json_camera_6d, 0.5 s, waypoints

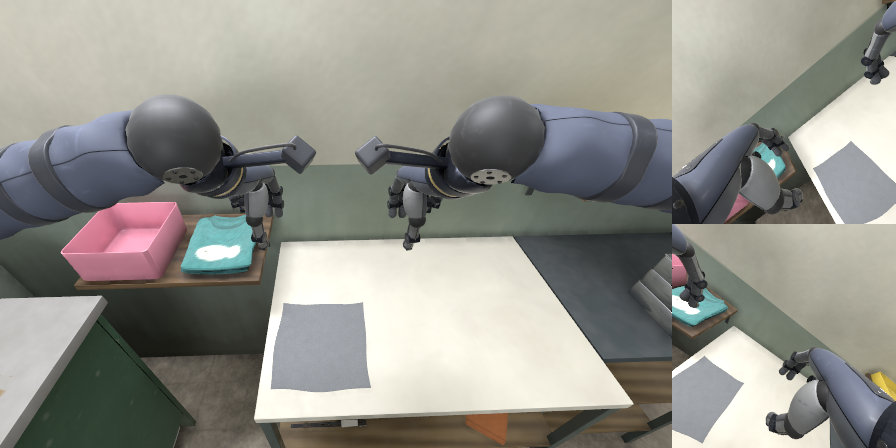R 105 2 465, -5 74 67, -7 -67 74, 56, tips 15 11 124, 24 82 125, 7 82 125, -10 40 66, -22 39 59. L -106 1 465, 5 74 67, -6 67 -74, 57, tips 15 -11 125, 24 -82 126, 6 -82 126, -10 -40 66, -21 -39 60. Base. Head 0 40. Camera 722, 0 -77 -64
{"right": {"position": [0.105, 0.002, 0.465], "rotation": [-0.996, 0.007, -0.085, -0.067, -0.672, 0.738], "gripper": 0.056, "thumb": [0.015, 0.011, 0.124], "index": [0.024, 0.082, 0.125], "middle": [0.007, 0.082, 0.125], "ring": [-0.010, 0.040, 0.066], "little": [-0.022, 0.039, 0.059]}, "left": {"position": [-0.106, 0.001, 0.465], "rotation": [0.997, 0.006, -0.082, -0.065, 0.673, -0.736], "gripper": 0.057, "thumb": [0.015, -0.011, 0.125], "index": [0.024, -0.082, 0.126], "middle": [0.006, -0.082, 0.126], "ring": [-0.010, -0.040, 0.066], "little": [-0.021, -0.039, 0.060]}, "base": [0.000, 0.000, 0.000], "head": [-0.001, 0.697]}

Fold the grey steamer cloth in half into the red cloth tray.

{"right": {"position": [0.087, 0.042, 0.514], "rotation": [-0.995, 0.031, -0.097, -0.093, -0.668, 0.738], "gripper": 0.057, "thumb": [0.015, 0.012, 0.124], "index": [0.023, 0.082, 0.125], "middle": [0.006, 0.083, 0.125], "ring": [-0.010, 0.040, 0.067], "little": [-0.021, 0.039, 0.058]}, "left": {"position": [-0.115, 0.042, 0.513], "rotation": [0.995, 0.028, -0.095, -0.089, 0.665, -0.741], "gripper": 0.054, "thumb": [0.015, -0.012, 0.125], "index": [0.024, -0.082, 0.126], "middle": [0.006, -0.081, 0.126], "ring": [-0.010, -0.040, 0.066], "little": [-0.021, -0.039, 0.060]}, "base": [0.000, 0.000, 0.000], "head": [0.001, 0.697]}
